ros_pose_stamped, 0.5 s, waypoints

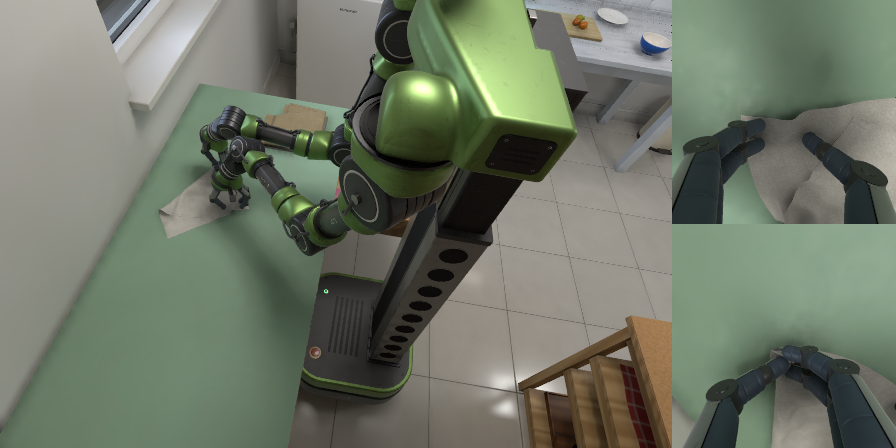R 591 -263 175, 9 -2 -100, -96 27 -9, 0, tips 0 -4 141, 12 7 144, -12 7 144. L 495 -120 159, -1 0 -100, 91 41 -1, 40, tips 0 29 145, 12 -28 146, -12 -28 146. Base. Camera 147 617 1190, 1 -58 -82, -98 -15 9
right_pose: {position: {x: 0.5909, y: -0.2629, z: 0.1749}, orientation: {x: -0.602, y: 0.797, z: -0.037, w: 0.029}}
right_gripper: {position: 0.0000}
right_thumb: {thumb_x: 0.0000, thumb_y: -0.0036, thumb_z: 0.1410}
right_index: {index_x: 0.0115, index_y: 0.0065, index_z: 0.1441}
right_middle: {middle_x: -0.0115, middle_y: 0.0065, middle_z: 0.1444}
left_pose: {position: {x: 0.4953, y: -0.1198, z: 0.1589}, orientation: {x: -0.541, y: -0.841, z: 0.005, w: 0.005}}
left_gripper: {position: 0.0396}
left_thumb: {thumb_x: 0.0000, thumb_y: 0.0287, thumb_z: 0.1451}
left_index: {index_x: 0.0115, index_y: -0.0281, index_z: 0.1464}
left_middle: {middle_x: -0.0115, middle_y: -0.0280, middle_z: 0.1465}
base: {forward: 0.0000, left: 0.0000, turn_left: 0.000}

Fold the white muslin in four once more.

right_pose: {position: {x: 0.5913, y: -0.2630, z: 0.1748}, orientation: {x: -0.602, y: 0.797, z: -0.037, w: 0.029}}
right_thumb: {thumb_x: 0.0000, thumb_y: 0.0070, thumb_z: 0.1357}
right_index: {index_x: 0.0115, index_y: -0.0031, index_z: 0.1396}
right_middle: {middle_x: -0.0115, middle_y: -0.0041, middle_z: 0.1393}
left_pose: {position: {x: 0.4942, y: -0.1202, z: 0.1547}, orientation: {x: -0.542, y: -0.840, z: 0.008, w: 0.007}}
left_gripper: {position: 0.0101}
left_thumb: {thumb_x: 0.0000, thumb_y: 0.0130, thumb_z: 0.1405}
left_index: {index_x: 0.0115, index_y: -0.0139, index_z: 0.1434}
left_middle: {middle_x: -0.0115, middle_y: -0.0147, middle_z: 0.1435}
base: {forward: 0.0000, left: -0.0003, turn_left: 0.000}
